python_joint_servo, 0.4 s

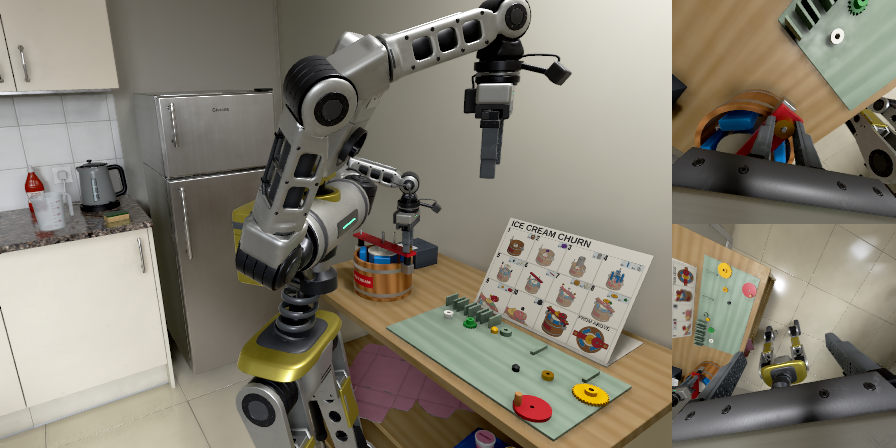R joints 158 11 -130 66 -25 106 -141, 391 -101 575, 0 0 -100, 0 -100 0, 110. L joints 74 138 -91 127 -87 74 -14, 118 510 188, 0 0 -100, -4 -100 0, 25. Torso joints 466. Base. Camera 442 -870 712, -36 88 -30, 93 37 -2
right.servo_j([2.751, 0.195, -2.271, 1.148, -0.437, 1.847, -2.462])
right.gripper.move(0.110)
left.servo_j([1.294, 2.406, -1.588, 2.218, -1.526, 1.287, -0.238])
left.gripper.move(0.025)
torso.move(0.466)
base.move(0.000, 0.000, 0.000)

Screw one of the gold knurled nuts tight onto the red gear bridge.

right.servo_j([2.750, 0.196, -2.272, 1.153, -0.437, 1.843, -2.460])
left.servo_j([1.300, 2.400, -1.592, 2.215, -1.532, 1.289, -1.076])
left.gripper.move(0.019)
torso.move(0.468)
